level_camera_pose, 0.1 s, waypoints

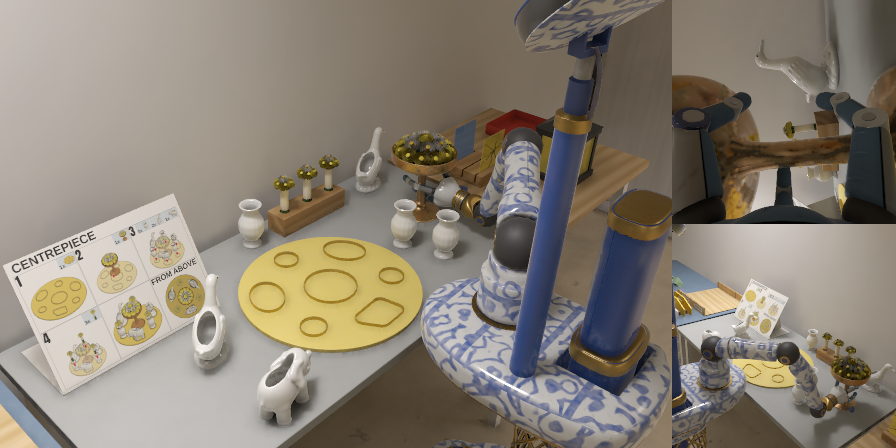R 255 1026 1898, -73 -10 67, -53 71 -47, 82, tips 0 -49 146, 42 24 147, -42 24 147. Base. Camera 1130, 1 53 85, 100 -1 0
R564756725427490567447571453082t500500500i500500500m500500500 B500500500

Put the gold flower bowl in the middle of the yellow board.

R560756728427490568447571453082
